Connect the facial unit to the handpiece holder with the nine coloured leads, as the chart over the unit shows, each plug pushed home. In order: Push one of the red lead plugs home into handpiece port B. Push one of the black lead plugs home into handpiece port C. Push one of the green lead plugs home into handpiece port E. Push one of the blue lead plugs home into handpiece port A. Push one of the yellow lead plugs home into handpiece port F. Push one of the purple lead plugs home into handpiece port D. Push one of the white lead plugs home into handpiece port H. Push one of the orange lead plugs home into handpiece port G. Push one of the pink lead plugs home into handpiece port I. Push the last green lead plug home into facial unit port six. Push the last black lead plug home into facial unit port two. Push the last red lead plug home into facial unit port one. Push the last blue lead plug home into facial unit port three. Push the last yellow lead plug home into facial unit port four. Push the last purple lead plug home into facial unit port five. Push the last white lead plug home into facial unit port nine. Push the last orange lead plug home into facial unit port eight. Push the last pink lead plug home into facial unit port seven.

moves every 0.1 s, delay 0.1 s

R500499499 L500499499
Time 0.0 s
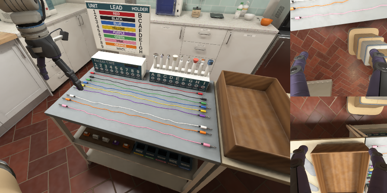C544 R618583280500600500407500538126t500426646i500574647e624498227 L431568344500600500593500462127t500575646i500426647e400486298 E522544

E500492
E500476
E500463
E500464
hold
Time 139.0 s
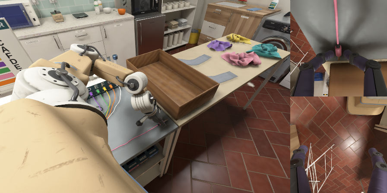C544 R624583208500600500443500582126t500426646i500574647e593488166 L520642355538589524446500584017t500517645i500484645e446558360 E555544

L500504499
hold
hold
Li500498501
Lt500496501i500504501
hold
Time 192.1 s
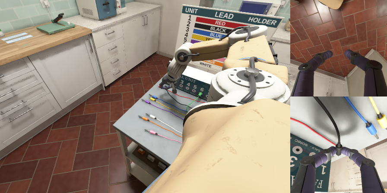C544 R534631411498589545400500495007t500488646i500512646e576541354 L395599218491600500492500400025t500521646i500480647e393508169 E445544

R509497498500518500500t500510496i500485494
R508499502500519499500t500509497i500487495
R507500504500519499500
R506501505500518500500i500486494e479501510
R506501506500518500500e477499510
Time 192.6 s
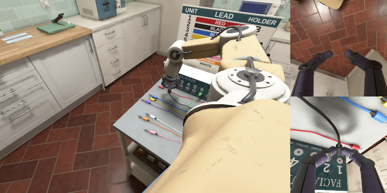C544 R538631412514589543405500530007t500488646i500512646e569542358 L395599218491600500492500400025t500521646i500480647e393508169 E445544

R505501507500518500500t500510495i500484493
R505502507500518499500t500509496i500486494
R506502507500513499500
R506501508501507500500i500484493
R505500504i500486494
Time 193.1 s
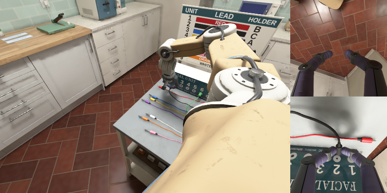C544 R542633416526589537418500557007t500488646i500512646e560543361 L395599217491600500492500400025t500521646i500480647e393508169 E445544

R502499500
R500498499500500500500
R500498499
hold
hold
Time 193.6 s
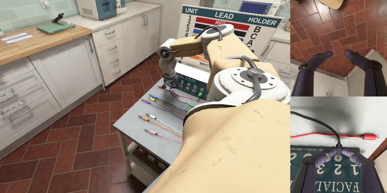C544 R543634417526589537418500558007t500488646i500512646e560543362 L395599217491600500492500400025t500521646i500480647e393508169 E445544

R503499502500501500500t500510495i500484493
R505499505500502500500t500512494i500481491
R504499504500502500500t500513494i500480491
R503498503
R504498503
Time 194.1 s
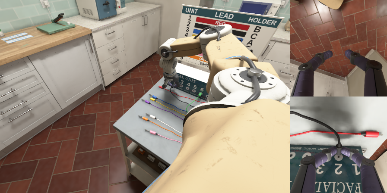C544 R545634420527589536420500560007t500489645i500512646e558543362 L395599217491600500492500400025t500521646i500480647e393508169 E445544

R504498503
R503498503
R503498502
R504498503t500514493i500478489
R504498503t500517491i500473486
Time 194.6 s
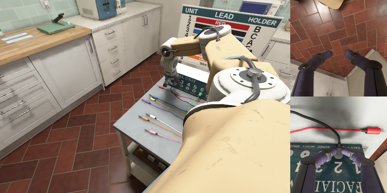C544 R546634422527589536420500559007t500489645i500512646e558544362 L395599218491600500492500400025t500521646i500480647e393508169 E445544

Rt500520490i500470483
Rt500522488i500466480
Rt500525486i500463476
Rt500527483i500460472
Rt500521488i500468481
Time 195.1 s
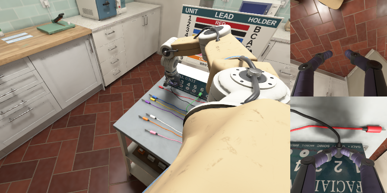C544 R546634422527589536420500560005t500489645i500511646e558544362 L395599218491600500492500400025t500521646i500480647e393508169 E445544

Rt500507497i500488495
Rt500498500i500501500
Rt500497500i500503500
Rt500496500i500505500
Rt500494500i500506500
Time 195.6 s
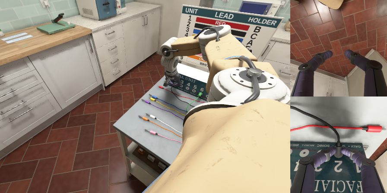C544 R546634422527589536420500560012t500486645i500514646e558544362 L395599218491600500492500400025t500521646i500480647e393508169 E445544

Rt500495501
hold
R500498498
R500498498
hold
R500500498500499500500
R500502499500498500500
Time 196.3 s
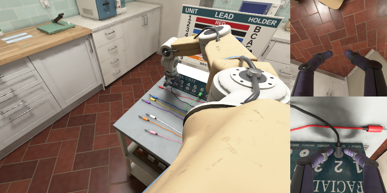C544 R546634422527589536420500560022t500481646i500519646e558544362 L395599217491600500492500400025t500521646i500480647e393508169 E445544

R500502499
hold
hold
hold
Rt500505500i500496500
hold
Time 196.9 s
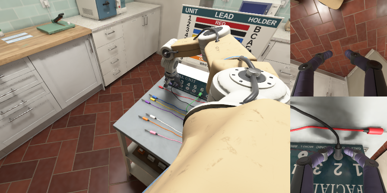C544 R546635422527589537419500558020t500482646i500518646e558544362 L395599217491600500492500400025t500521646i500480647e393508169 E445544

Rt500505500i500496500
Rt500505500i500496500
Rt500500499i500496501
Ri500496500
Rt500507498i500492497
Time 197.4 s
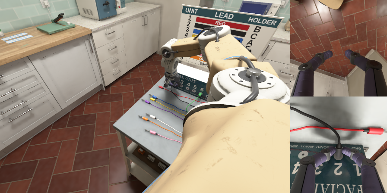C544 R546635422527589537419500558012t500485646i500513647e558544362 L395599217491600500492500400025t500521646i500480647e393508169 E445544

Rt500518493i500480490
Rt500526487i500469481
hold
R501498500t500522489i500470483
R502498503t500521490i500472484
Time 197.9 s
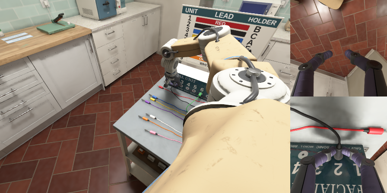C544 R546635422527589536419500558007t500488645i500512646e558544362 L395599217491600500492500400025t500521646i500480647e393508169 E445544

R504498506501501500500t500520491i500472485
R506498508i500473485
R507498508t500519491i500474486
R506499507i500475487
R503499503
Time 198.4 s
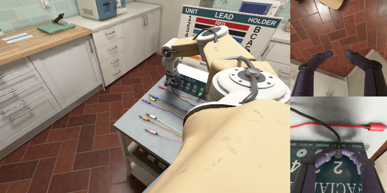C544 R548635424527589536419500559007t500488646i500512646e557545363 L395600218491600501492500400025t500521646i500480647e393508170 E445544

R501498500i500476487
R500498499
R499498498
hold
R499498498
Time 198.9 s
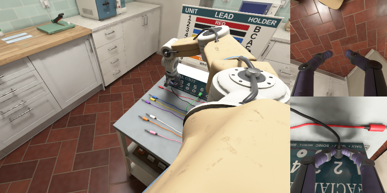C544 R547635423527589537419500559008t500488646i500512646e557544362 L395599218491600500492500400025t500521646i500480647e393508169 E445544

hold
hold
Rt500510496i500487495
R500498499t500501500i500499500
Rt500498500i500502500
Rt500496500i500504500
R500498499
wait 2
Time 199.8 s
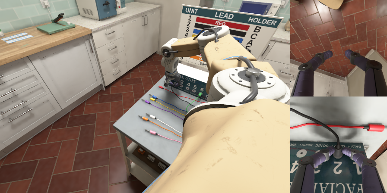C544 R547635424527589537419500559016t500483646i500516646e557544362 L395599218491600500492500400025t500521646i500480647e393508169 E445544

Rt500499500
R501498498i500501500
R501498498t500499500
R501498498i500501500
Ri500501500
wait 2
R500490498500497500500t500497500i500503500
R500483497500493500500
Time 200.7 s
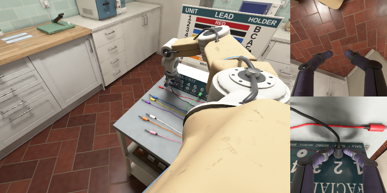C544 R547634423526589537418500557020t500481646i500518646e559544362 L395599217491600500492500400025t500521646i500480647e393508169 E445544

R500482496500488500500
R499483496500483500500
R498485496500482500500
R496487496500481500500
R493488496500481500500
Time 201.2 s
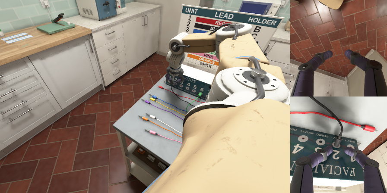C544 R545626422514589543405500530025t500479646i500521647e571541357 L395599218491600500492500400025t500521646i500480647e393508169 E445544

R491489495500481500500
R490492496500481500500
R489494497500481501500
R488496498500481501500
R487498499500481500500
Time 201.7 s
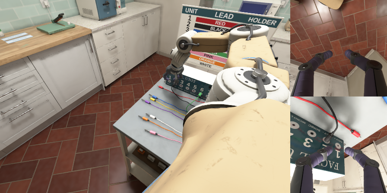C544 R539623421498589545400500494025t500479646i500521647e577540354 L395599218491600500492500400025t500521646i500480647e393508169 E445544

R488500500500482500500
R488502501500481501500
R489503501500481501500
R490504501500482500500
R491505501500481500500
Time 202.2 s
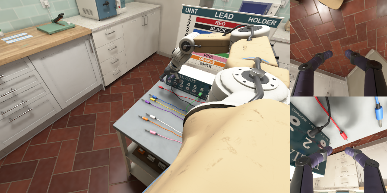C544 R532625422482589541408500460025t500479646i500521647e577541354 L395599218491600500492500400025t500521646i500480647e393508169 E445544

R492507502500481500500
R494509502500482501500
R495510502501482501500
R498509500501486500500
R499507499500491500500
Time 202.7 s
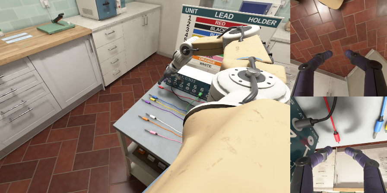C544 R528631423469589533427500432025t500479646i500521647e573542356 L395599217491600500492500400025t500521646i500480647e393508169 E445544

R500503499500495500500
hold
hold
R500509503t500502500i500499500
R499519507t500505498i500494498
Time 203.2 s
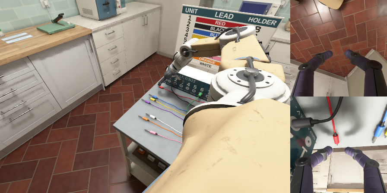C544 R528634424468589532430500429025t500479646i500520647e571543357 L395599218491600500492500400025t500521646i500480647e393508169 E445544

R499519505t500501500i500499500
R500515501t500504499i500494499
R501511499501500501500t500499501i500501501e492504503
R501508498
hold
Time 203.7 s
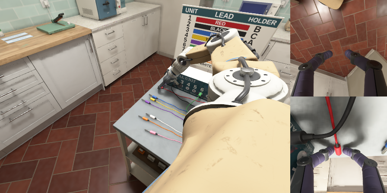C544 R528642426467589532430500429017t500483645i500517646e566546359 L395599217491600500492500400025t500521646i500480647e393508169 E445544

Rt500497501
Ri500502501
Rt500497501
Rt500503501i500497501
Ri500496501
Rt500504500
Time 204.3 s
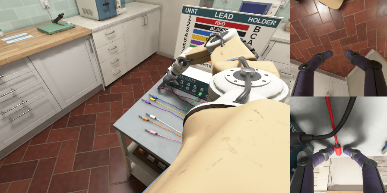C544 R528642426467589532430500429015t500484646i500516647e566546360 L395599218491600500492500400025t500521646i500480647e393508170 E445544

Rt500505500i500494500
Rt500505500i500494500
Rt500501500i500498500
Rt500508496i500487494
Rt500516492i500476487
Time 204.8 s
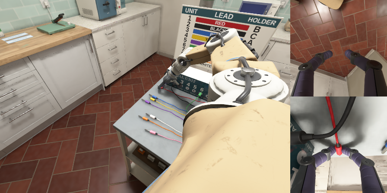C544 R528642426467589532430500429010t500486646i500513647e566546360 L395599218491600500492500400025t500521646i500480647e393508170 E445544

Rt500521489i500470482
R500499497500502499500i500471484
R501495497500506499500
R501491496499512500500
R500489496500515500500t500514494i500479490
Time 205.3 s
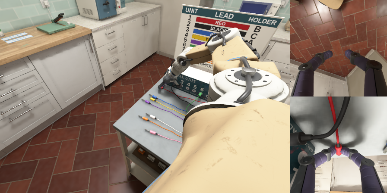C544 R528641425471589535423500436006t500488645i500511646e567545358 L395599218491600500492500400025t500521646i500480647e393508169 E445544

R501488496500517500500t500508497i500488495
R501489496500517500500
R501490495500517500500i500487495
R501490494500518500500t500509496
R501490493500517500500t500510496i500485494
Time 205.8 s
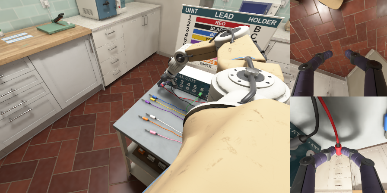C544 R529636424484589543407500464008t500487646i500512646e570543358 L395599217491600500492500400025t500521646i500480647e393508169 E445544

R500490493500517500500
R501491493500517500500t500509496i500487494
R500492492500517500500t500511495i500484493
R499493491500517500500t500509496i500487494
R499493491500517499500
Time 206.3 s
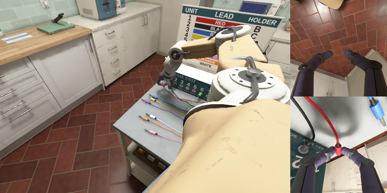C544 R529632420497589546400499496007t500487645i500511646e569542358 L395599218491600500492500400025t500521646i500480647e393508169 E445544

R500493491500518499500
R499494491500518500500t500511495i500484493
R502498495500517500500t500510496i500486494
R504500501500517500500t500509496i500487494
R504501504500518500500e475499508
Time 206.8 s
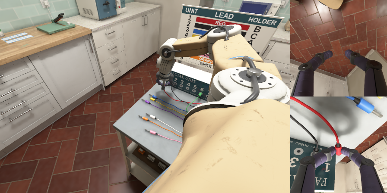C544 R531631418513589544404499529007t500487645i500511646e562543361 L395599218491600500492500400025t500521646i500480647e393508169 E445544

R504502505500518499500e473501507
R504501507500517499500t500510496i500485494e473503506
R505502506500516500500t500509496i500487494e476505504
R505501507500512500500
R506502506500507500500
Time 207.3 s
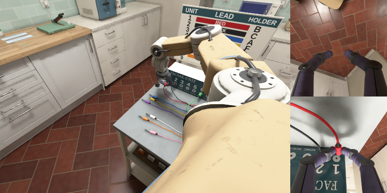C544 R534634422525589537417500556007t500487645i500512646e550545363 L395600217491600500492500400025t500521646i500480647e393508169 E445544

R504500503
hold
hold
R500498499
hold
hold
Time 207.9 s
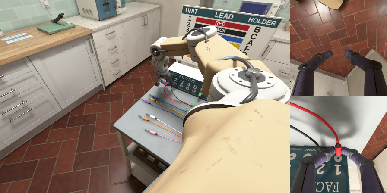C544 R534634424526589537418500558007t500487645i500512646e549545364 L395600217491600500492500400025t500521646i500480647e393508169 E445544

R501499500500506500500t500511495i500484493
R502499502500511500500t500513494i500481491
R502498502
R502498502500502499500t500513494
R503498502
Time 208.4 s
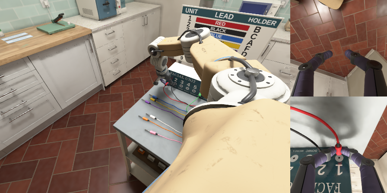C544 R535634425530589534425500566007t500488645i500511646e543547364 L395600217491600500492500400025t500521646i500480647e393508169 E445544

R503498503
R504497503
R504497503
R503498502
R503498502501500500500
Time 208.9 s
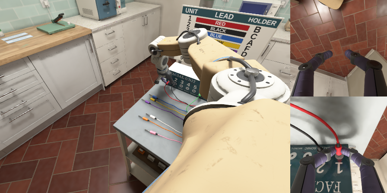C544 R537634427530589534425501566007t500488645i500511646e542547364 L395600217491600500492500400025t500521646i500480647e393508169 E445544

R504498503t500516492i500477488
R505498503t500519491i500473485
Rt500522489i500469482
Rt500524487i500466479
Rt500526485i500462475
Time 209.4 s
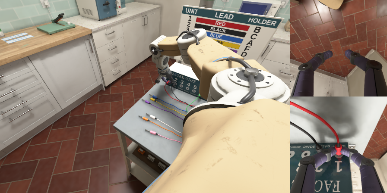C544 R538634429530589534425500566006t500489645i500511646e542547364 L395600218491600500492500400025t500521646i500480647e393508169 E445544

R502499500t500527484i500461473
Rt500521489i500469482
Rt500507497i500489496
R502499499t500499500i500501500
Rt500497500i500503500
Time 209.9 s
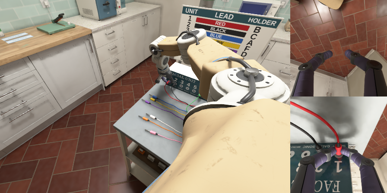C544 R538634429530589534425500566008t500487645i500512646e542547364 L395600218491600500492500400025t500521646i500480647e393508169 E445544

Rt500496500i500505500
Rt500494500i500506500
Ri500506500
Ri500503500
Rt500499501
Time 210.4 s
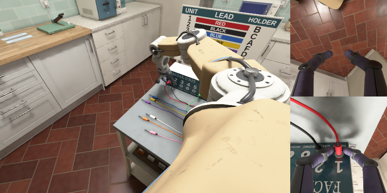C544 R538635429530589534425500566022t500480645i500519646e542547364 L395600217491600500492500400025t500521646i500480647e393508169 E445544

hold
R500498498500499500500
R500499497500495500500
R500501496500491500500
R500501497500493501500
hold
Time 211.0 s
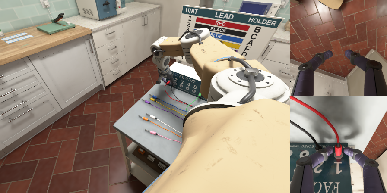C544 R538635428527589537419501559022t500480646i500519646e546547364 L395600217491600500492500400025t500521646i500480647e393508169 E445544

hold
hold
Rt500506500i500496501
hold
Rt500506499i500496500
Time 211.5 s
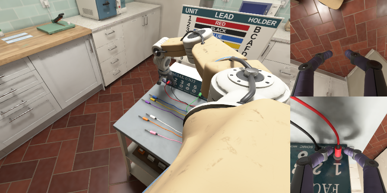C544 R537636428526589537419500559018t500483646i500517647e546547364 L395600217491600500492500400025t500521646i500480647e393508169 E445544

Rt500501500i500494500
Rt500504498i500495498
Rt500512495i500484493
Rt500521490i500473485
Rt500523488i500469481
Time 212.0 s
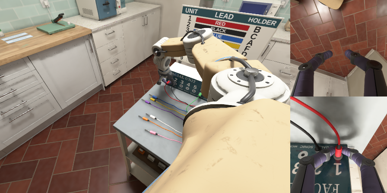C544 R537636428527589537419500559009t500487645i500512646e546547364 L395600217491600500492500400025t500521646i500480647e393508169 E445544

R501498500i500469482
R503498503
R505498505i500469482
R507498508t500522488
R507498508
